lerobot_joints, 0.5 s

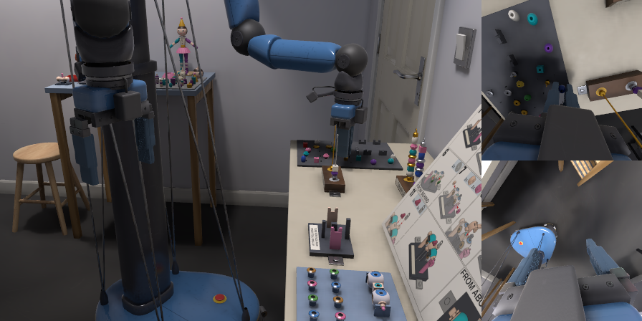R joints 34 2 113 0 -114 -34, 373 -410 167, 0 0 -100, 0 -100 0, 94. L joints -5 7 84 0 -90 10, 477 183 42, 0 -1 -100, 10 -100 1, 14. Torso joints 842. Base. Camera 887 -777 403, -57 74 -36, 80 61 -1
{"right_j1.pos": 33.6, "right_j2.pos": 1.5, "right_j3.pos": 112.7, "right_j4.pos": 0.0, "right_j5.pos": -114.2, "right_j6.pos": -33.6, "right_grip.pos": 100, "left_j1.pos": -4.5, "left_j2.pos": 6.7, "left_j3.pos": 83.8, "left_j4.pos": 0.3, "left_j5.pos": -90.2, "left_j6.pos": 10.2, "left_grip.pos": 15, "t1.pos": 841.9, "forward.pos": 0.0, "left.pos": 0.0, "turn_left.pos": 0.0}

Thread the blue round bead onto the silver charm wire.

{"right_j1.pos": 33.6, "right_j2.pos": 1.6, "right_j3.pos": 112.6, "right_j4.pos": 0.0, "right_j5.pos": -114.2, "right_j6.pos": -33.6, "right_grip.pos": 100, "left_j1.pos": -10.9, "left_j2.pos": 10.8, "left_j3.pos": 96.5, "left_j4.pos": 0.3, "left_j5.pos": -107.2, "left_j6.pos": 16.7, "left_grip.pos": 0, "t1.pos": 841.8, "forward.pos": 0.0, "left.pos": -0.1, "turn_left.pos": 0.0}
